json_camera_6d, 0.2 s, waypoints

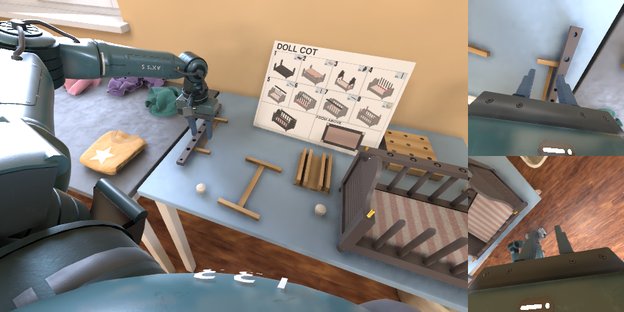R 598 154 148, 0 71 71, 64 54 -55, 35. L -101 -72 681, 1 70 72, -95 -23 23, 42. Base. Head 36 45. Camera 511, 0 -71 -71
{"right": {"position": [0.598, 0.154, 0.148], "rotation": [0.771, -0.450, 0.450, 0.637, 0.544, -0.547], "gripper": 0.035}, "left": {"position": [-0.101, -0.072, 0.681], "rotation": [-0.324, 0.680, -0.658, -0.946, -0.225, 0.234], "gripper": 0.042}, "base": [0.000, 0.000, 0.000], "head": [0.628, 0.785]}

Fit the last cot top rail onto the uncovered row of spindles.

{"right": {"position": [0.598, 0.154, 0.148], "rotation": [0.771, -0.450, 0.450, 0.636, 0.544, -0.547], "gripper": 0.035}, "left": {"position": [-0.129, -0.083, 0.716], "rotation": [-0.300, 0.678, -0.671, -0.954, -0.212, 0.212], "gripper": 0.042}, "base": [0.000, 0.000, 0.000], "head": [0.627, 0.785]}
